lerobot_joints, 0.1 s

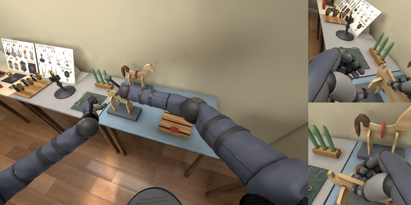R joints 69 -6 -85 55 25 -48 115, 686 183 184, 22 62 -76, 94 -35 -1, 4, tips 14 37 125, 21 56 124, 4 56 125, -12 59 122, -28 70 109. L joints 24 47 -46 124 -12 -80 139, 564 237 229, 76 -33 -55, -43 -90 -5, 24, tips 15 -27 124, 21 -67 125, 4 -66 125, -12 -67 122, -27 -69 110. Torso joints 761. Base. Camera 129 -6 691, 67 -6 -74, -8 -100 0
{"right_j1.pos": 68.8, "right_j2.pos": -6.1, "right_j3.pos": -84.9, "right_j4.pos": 54.5, "right_j5.pos": 25.3, "right_j6.pos": -48.1, "right_j7.pos": 115.3, "right_grip.pos": 4, "right_thumb_x.pos": 14.5, "right_thumb_y.pos": 37.0, "right_thumb_z.pos": 125.2, "right_index_x.pos": 20.8, "right_index_y.pos": 56.3, "right_index_z.pos": 124.3, "right_middle_x.pos": 4.0, "right_middle_y.pos": 55.9, "right_middle_z.pos": 124.9, "right_ring_x.pos": -12.4, "right_ring_y.pos": 59.1, "right_ring_z.pos": 121.8, "right_little_x.pos": -27.7, "right_little_y.pos": 69.6, "right_little_z.pos": 109.3, "left_j1.pos": 24.2, "left_j2.pos": 47.4, "left_j3.pos": -45.6, "left_j4.pos": 124.3, "left_j5.pos": -11.5, "left_j6.pos": -80.0, "left_j7.pos": 139.0, "left_grip.pos": 25, "left_thumb_x.pos": 15.0, "left_thumb_y.pos": -27.0, "left_thumb_z.pos": 124.3, "left_index_x.pos": 21.4, "left_index_y.pos": -66.7, "left_index_z.pos": 125.2, "left_middle_x.pos": 4.1, "left_middle_y.pos": -66.3, "left_middle_z.pos": 125.5, "left_ring_x.pos": -12.3, "left_ring_y.pos": -66.6, "left_ring_z.pos": 121.8, "left_little_x.pos": -27.4, "left_little_y.pos": -69.1, "left_little_z.pos": 109.7, "t1.pos": 760.5, "forward.pos": 0.0, "left.pos": 0.0, "turn_left.pos": 0.0}

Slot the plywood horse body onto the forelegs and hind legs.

{"right_j1.pos": 68.3, "right_j2.pos": -6.0, "right_j3.pos": -85.0, "right_j4.pos": 54.4, "right_j5.pos": 24.8, "right_j6.pos": -47.8, "right_j7.pos": 115.5, "right_grip.pos": 0, "right_thumb_x.pos": 13.3, "right_thumb_y.pos": 51.9, "right_thumb_z.pos": 120.3, "right_index_x.pos": 20.4, "right_index_y.pos": 49.8, "right_index_z.pos": 121.9, "right_middle_x.pos": 4.6, "right_middle_y.pos": 47.4, "right_middle_z.pos": 120.6, "right_ring_x.pos": -12.4, "right_ring_y.pos": 59.0, "right_ring_z.pos": 121.8, "right_little_x.pos": -27.6, "right_little_y.pos": 69.5, "right_little_z.pos": 109.1, "left_j1.pos": 24.2, "left_j2.pos": 47.4, "left_j3.pos": -45.6, "left_j4.pos": 124.4, "left_j5.pos": -11.5, "left_j6.pos": -80.0, "left_j7.pos": 138.9, "left_grip.pos": 26, "left_thumb_x.pos": 14.8, "left_thumb_y.pos": -26.9, "left_thumb_z.pos": 124.3, "left_index_x.pos": 21.4, "left_index_y.pos": -66.9, "left_index_z.pos": 125.2, "left_middle_x.pos": 3.3, "left_middle_y.pos": -67.1, "left_middle_z.pos": 124.9, "left_ring_x.pos": -12.3, "left_ring_y.pos": -67.4, "left_ring_z.pos": 121.8, "left_little_x.pos": -27.4, "left_little_y.pos": -68.9, "left_little_z.pos": 109.7, "t1.pos": 760.5, "forward.pos": 0.0, "left.pos": 0.0, "turn_left.pos": 0.0}
